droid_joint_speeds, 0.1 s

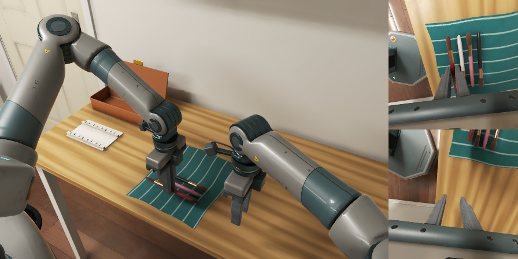R joints 99 18 -88 104 -80 93 -25, 543 -10 114, 0 0 -100, 94 35 0, 36. L joints -54 140 49 126 104 -62 3, 482 221 56, -1 0 -100, 94 34 0, 11. Torso joints 549. Base. Camera 140 -330 778, 49 61 -61, 78 -63 -1

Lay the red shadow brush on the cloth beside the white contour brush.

[-0.05, -0.17, -0.03, 0.05, -0.06, -0.07, 0.21, 0.72, -0.14, 0.03, -0.08, 0.02, -0.19, 0.12, 0.10, 1.00, -0.001, 0.000, 0.000, 0.00]
